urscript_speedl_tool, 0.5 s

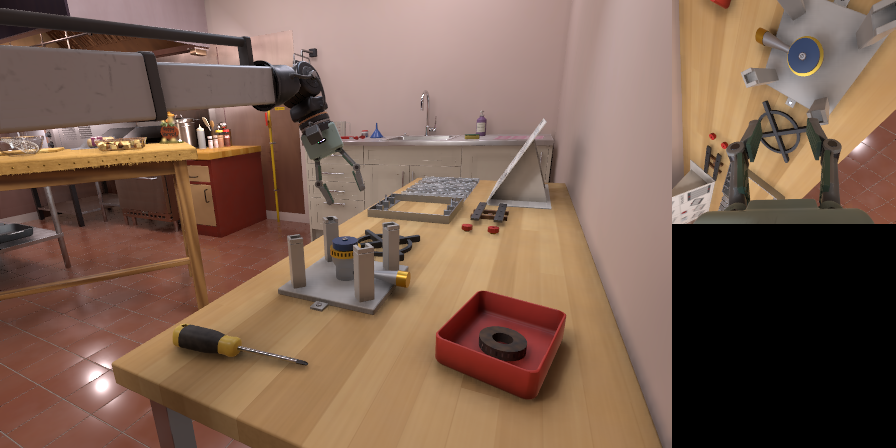R 12 151 740, 37 92 -13, -93 37 0, 58. Base. Camera 311, -1 28 96, 100 4 0

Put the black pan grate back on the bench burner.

speedl(in_tool([-0.170, -0.075, 0.128, -0.59, -0.02, 0.67]), a=5)
rq_move(102)
set_base([0.000, 0.000, 0.000])
